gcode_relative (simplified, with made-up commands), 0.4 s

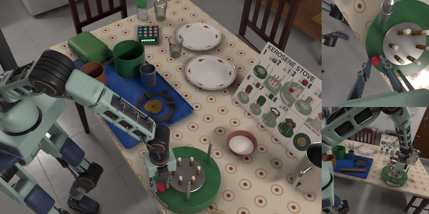R 564 16 850, 0 0 -100, 76 65 0, 31. Base. Camera 803 -515 1958, -26 60 -76, 93 38 -2

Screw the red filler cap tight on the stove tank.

G91 G1 X-0.1 Y0.5 Z-0.3 A0.6 B-0.2 C-45.5 S21.6
